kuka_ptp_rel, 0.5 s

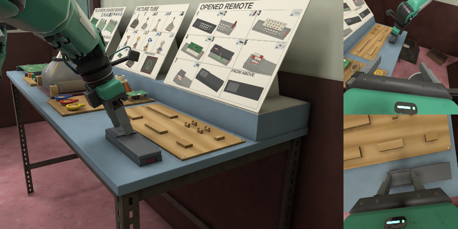R joints 89 46 -108 112 -119 64 68, 594 -197 42, 37 3 -93, 13 -99 2, 55. L joints 33 35 -21 144 -107 84 1, 411 82 243, 29 -76 -58, -94 -33 -4, 110. Torso joints 556. Camera 398 -886 292, 41 86 -30, 90 -43 0

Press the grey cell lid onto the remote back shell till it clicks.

R: PTP_REL {A1 1.06, A2 0.39, A3 0.73, A4 0.82, A5 1.18, A6 1.11, A7 -0.36}
R: GRIP(44.9)
L: PTP_REL {A1 -0.05, A2 0.05, A3 0.08, A4 0.25, A5 -0.01, A6 0.02, A7 0.13}
